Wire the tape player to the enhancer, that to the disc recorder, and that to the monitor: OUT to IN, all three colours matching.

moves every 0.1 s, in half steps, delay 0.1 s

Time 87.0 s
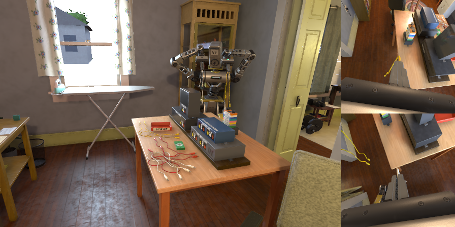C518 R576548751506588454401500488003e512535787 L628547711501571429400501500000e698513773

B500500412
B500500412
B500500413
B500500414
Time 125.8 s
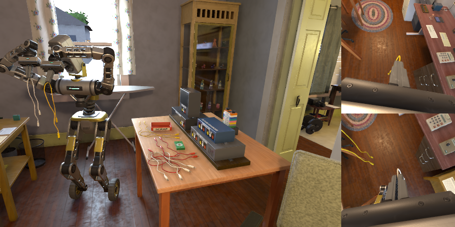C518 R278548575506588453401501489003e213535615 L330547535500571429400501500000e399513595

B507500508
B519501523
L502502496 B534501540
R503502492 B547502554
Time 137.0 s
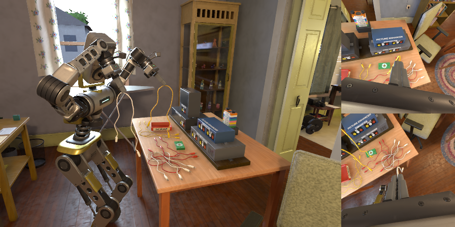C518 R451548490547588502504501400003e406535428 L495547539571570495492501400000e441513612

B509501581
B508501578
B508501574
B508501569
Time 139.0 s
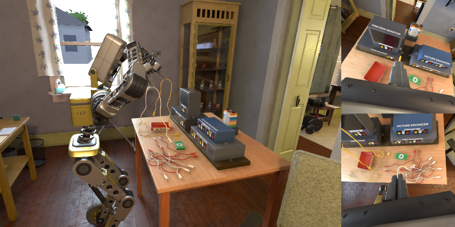C518 R476548529541588523549501413003e464535454 L493547593565571528538501408000e411513633

hold
hold
hold
hold
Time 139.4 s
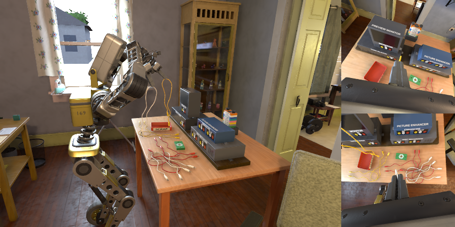C518 R476548529541588523549501413003e464535454 L493547593565570528538501408000e411513633

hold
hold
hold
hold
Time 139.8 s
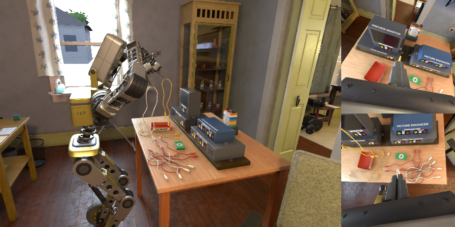C518 R476548529541588523549501413003e464535454 L493547593565570528538501408000e411513633

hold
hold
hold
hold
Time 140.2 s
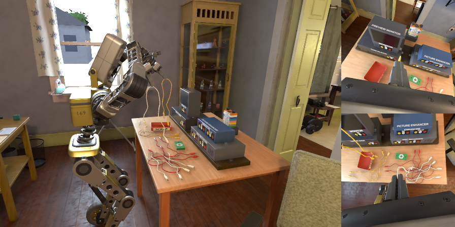C518 R476548529541588523549501413003e464535454 L493547593565571528538501408000e411513633

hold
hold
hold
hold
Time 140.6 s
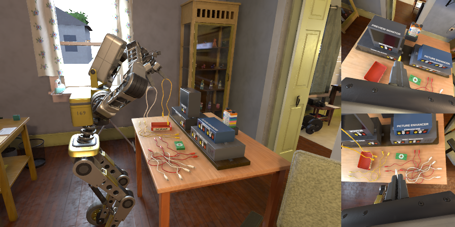C518 R476548529541588523549501413003e464535454 L493547593565571528538501408000e411513633

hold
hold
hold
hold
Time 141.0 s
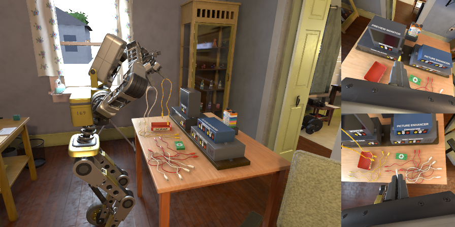C518 R476548529541588523549501413003e464535454 L493547593565571528538501408000e411513633

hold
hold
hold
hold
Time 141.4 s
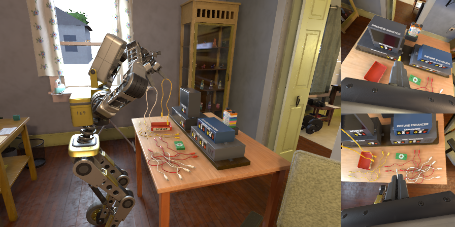C518 R476548529541588523549501413003e464535454 L493547593565571528538501408000e411513633

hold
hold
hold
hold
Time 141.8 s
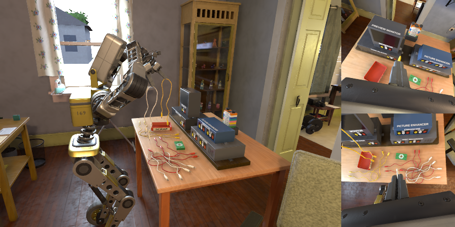C518 R476548529541588523549501413003e464535454 L493547593565571528538501408000e411513633

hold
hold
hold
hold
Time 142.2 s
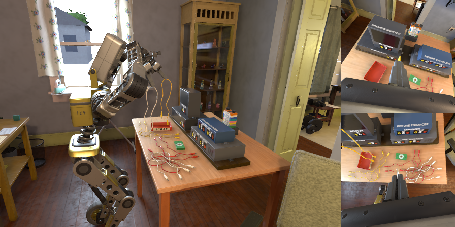C518 R476548529541588523549501413003e464535454 L493547593565571528538501408000e411513633

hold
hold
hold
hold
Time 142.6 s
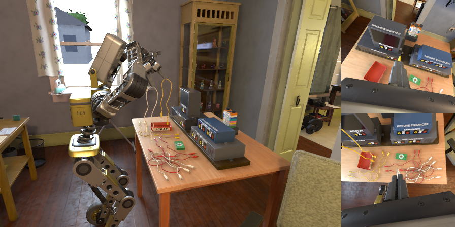C518 R476548529541588523549501413003e464535454 L493547593565571528538501408000e411513633

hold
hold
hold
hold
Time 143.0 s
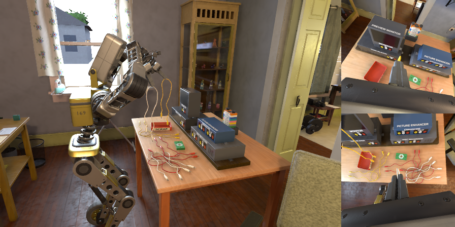C518 R476548529541588523549501413003e464535454 L493547593565571528538501408000e411513633

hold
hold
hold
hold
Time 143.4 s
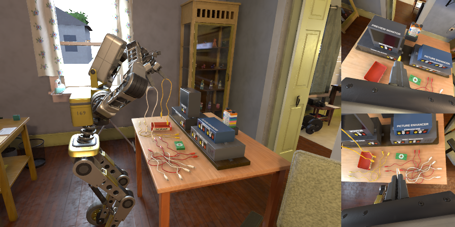C518 R476548529541588523549501413003e464535454 L493547593565571528538501408000e411513633

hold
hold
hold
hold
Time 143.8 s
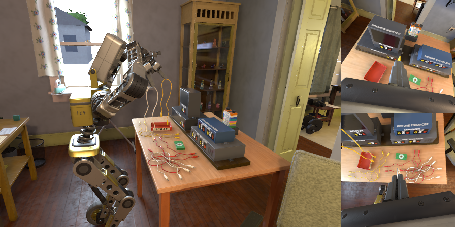C518 R476548529541588523549501413003e464535454 L493547593565571528538501408000e411513633

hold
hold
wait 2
R502500498 L500500504500502500500
R506500495500500498500 L501498508500504500500
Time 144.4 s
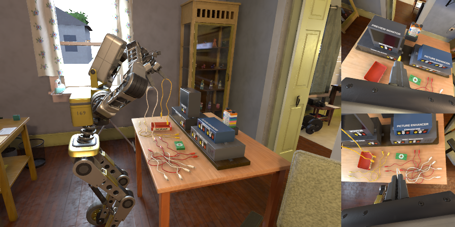C518 R476548529541588523549501413003e464535454 L493547593565570527538501407000e411513634

R511498493502502496500 L502498516500508500500
R517498488502502496500 L504496524500510500500
R522498484504502496500 L506494536500516500500
R528496481503502494500 L506494544500520500500
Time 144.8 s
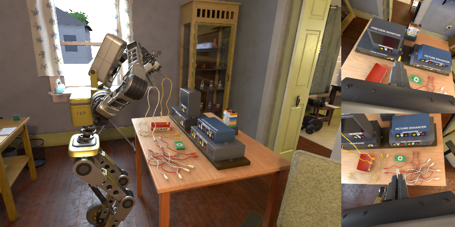C518 R479548527543587524548500412003e464536453 L493546597567571523532501405000e410514637

R532496477503504492500 L506492556498524500500
R537496472503504490500 L506492564498530500500
R545496467505506487500 L508494576500536502500
R549494465507506487500 L508494584500538502500
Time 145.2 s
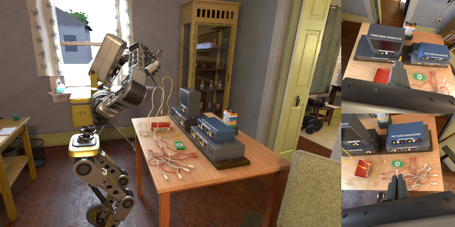C518 R486547522549583525546500411003e463541449 L494545609570571509513500401000e405522650

R553494463507506487500 L507496592500542502500
R554492460507506485500 L506500596500546502500
R552494461505506485500 L506504600502546502500e484552538
R551494463505504487500 L504508598502546504500e494540525
